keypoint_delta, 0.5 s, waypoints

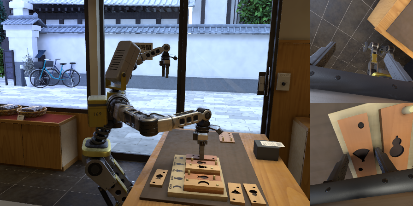R 240 505 1286, 0 100 0, -14 0 -99, 60. L 82 183 2074, 0 100 0, 19 0 -98, 110. Base. Camera 1403, 0 19 98, 100 -2 0

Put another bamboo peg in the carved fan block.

R524466577537494462560495541 L500500500 B500500500
